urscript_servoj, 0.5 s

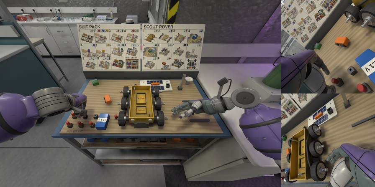R joints 35 46 -5 112 88 -81 69, 421 -164 946, -30 90 -32, 71 -2 -70, 76, tips 15 1 124, 24 92 125, 6 92 126, -10 41 66. L joints 78 70 -69 128 33 -78 57, 459 290 907, 0 26 -97, -100 0 0, 19, tips 15 -23 124, 15 -71 125, 6 -44 74, -10 -40 66. Torso joints 436. Base. Head 0 45. Camera 166 0 1322, 71 0 -70, 0 -100 0
servoj([0.6046, 0.8045, -0.0793, 1.9474, 1.5348, -1.4132, 1.2005]) # right
rq_move(53) # right
set_thumb([0.015, 0.001, 0.124]) # right
set_index([0.024, 0.092, 0.125]) # right
set_middle([0.006, 0.092, 0.126]) # right
set_ring([-0.010, 0.041, 0.066]) # right
servoj([1.3674, 1.2263, -1.2123, 2.2396, 0.5699, -1.3589, 0.9957]) # left
rq_move(205) # left
set_thumb([0.015, -0.023, 0.124]) # left
set_index([0.015, -0.071, 0.125]) # left
set_middle([0.006, -0.044, 0.074]) # left
set_ring([-0.010, -0.040, 0.066]) # left
set_torso([0.436])
set_base([0.000, 0.000, 0.0000])
set_head([0.0006, 0.7813])

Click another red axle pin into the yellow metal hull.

set_ring([-0.010, 0.040, 0.065]) # right
servoj([1.3228, 1.2145, -1.2311, 2.2173, 0.5046, -1.3228, 1.0233]) # left
rq_move(229) # left
set_thumb([0.015, -0.031, 0.124]) # left
set_index([0.015, -0.064, 0.125]) # left
set_middle([0.006, -0.044, 0.075]) # left
set_base([0.000, 0.000, 0.0002])
